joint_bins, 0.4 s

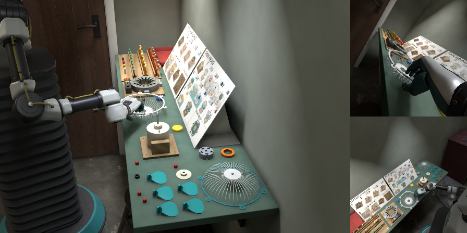R joints -12 39 101 99 -41 -70, 408 -256 43, 37 38 -85, 60 61 53, 27, tips 15 26 124, 21 68 126, 4 68 125, -12 68 122, -27 70 109. Torso joints 439. Base. Camera -91 -1602 848, 41 77 -50, 88 -47 -1

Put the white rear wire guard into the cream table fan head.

133 120 121 122 123 124 72 128 128 128 128 128 128 128 128 128 128 128 128 128 128 128 128 128 128 128
